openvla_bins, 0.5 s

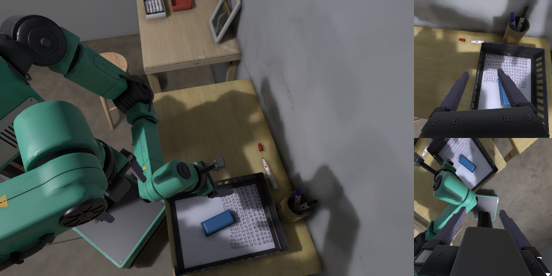R -156 111 454, 1 48 88, -55 74 -39, 80. L 49 125 709, 53 17 83, 42 80 -44, 69. Camera 854, -1 -48 -88

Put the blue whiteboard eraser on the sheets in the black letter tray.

done
